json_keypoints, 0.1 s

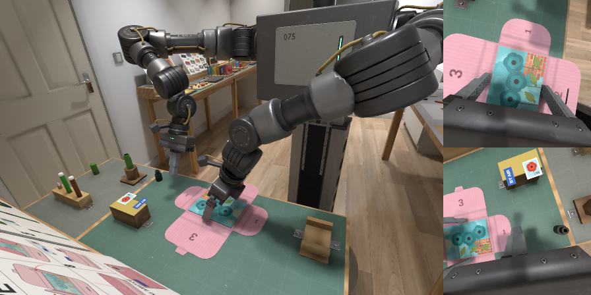R 471 -294 881, 42 3 -91, 8 -100 0, 0. L 463 -126 817, 4 -42 -91, -100 -9 0, 110. Camera 839 213 1265, -69 -56 -46, -59 80 -8
{"right": {"points": [420.7, -298.5, 989.4, 470.4, -284.4, 880.6, 472.1, -304.3, 880.6]}, "left": {"points": [458.4, -75.5, 925.3, 398.0, -131.8, 816.6, 527.5, -120.6, 816.6]}}

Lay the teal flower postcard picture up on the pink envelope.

{"right": {"points": [420.5, -298.4, 989.3, 470.3, -284.3, 880.6, 471.9, -304.5, 880.6]}, "left": {"points": [458.3, -75.7, 935.1, 398.1, -132.3, 826.5, 527.6, -120.5, 826.4]}}
